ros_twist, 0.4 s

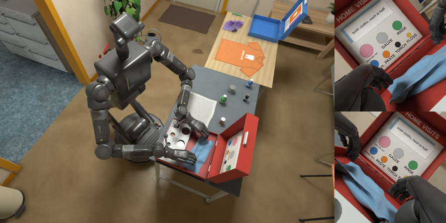R 571 -89 805, 45 26 -85, 74 43 52, 59, tips 14 13 125, 21 87 126, 4 87 126, -13 88 122, -28 85 110. L 549 87 800, 50 1 -87, -87 -2 -50, 58, tips 16 -10 124, 21 -83 126, 4 -83 126, -13 -86 123, -30 -86 110. Base. Camera 657 -475 1949, -30 43 -85, 78 62 3

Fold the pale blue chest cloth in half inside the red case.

right_twist: {linear: {x: 0.000, y: -0.001, z: 0.017}, angular: {x: 0.00, y: 0.00, z: 0.00}}
right_gripper: {position: 0.077}
right_thumb: {thumb_x: 0.001, thumb_y: -0.020, thumb_z: -0.004}
right_index: {index_x: 0.001, index_y: 0.002, index_z: -0.001}
right_middle: {middle_x: 0.000, middle_y: 0.000, middle_z: 0.000}
right_ring: {ring_x: 0.000, ring_y: 0.000, ring_z: 0.000}
right_little: {little_x: 0.002, little_y: 0.006, little_z: -0.001}
left_twist: {linear: {x: 0.000, y: 0.000, z: 0.017}, angular: {x: 0.00, y: 0.00, z: 0.00}}
left_gripper: {position: 0.074}
left_thumb: {thumb_x: -0.002, thumb_y: 0.011, thumb_z: 0.000}
left_index: {index_x: 0.000, index_y: -0.005, index_z: -0.001}
left_middle: {middle_x: -0.001, middle_y: -0.006, middle_z: -0.001}
left_ring: {ring_x: 0.002, ring_y: -0.003, ring_z: -0.002}
left_little: {little_x: 0.005, little_y: -0.009, little_z: -0.004}
cmd_vel: {linear: {x: 0.000, y: 0.000}, angular: {z: 0.000}}
